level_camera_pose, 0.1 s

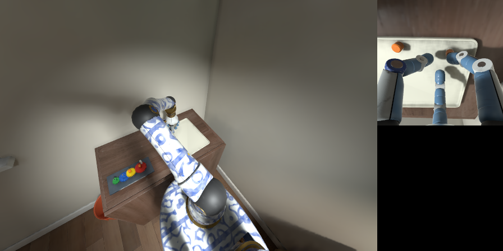R -115 723 602, 0 100 0, -10 0 100, 25, tips 0 -21 146, 19 9 146, -18 10 146. Base. Camera 754, 0 75 66, 100 0 0
R471681401500600500490500600025t500500500i500500500m500500500 B500500500

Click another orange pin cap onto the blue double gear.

R472681401500600500490500600026t500500501i500502501m501500500
